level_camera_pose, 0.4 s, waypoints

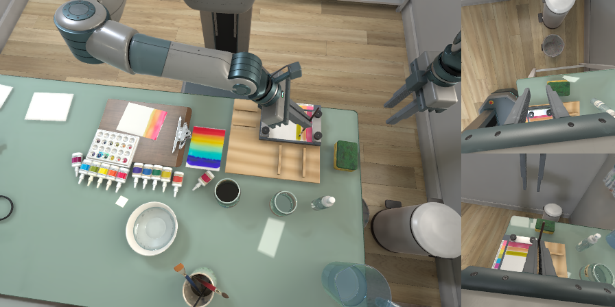R 205 606 295, 70 71 -9, -12 0 -99, 5. L 439 593 317, 0 100 0, -8 0 -100, 40. Base. Camera 770, -1 95 32, 100 1 0
R551652324570571491488500401005 L610648329500600500492500400040 B500500500

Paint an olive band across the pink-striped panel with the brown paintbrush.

R532640307564575482471501404000
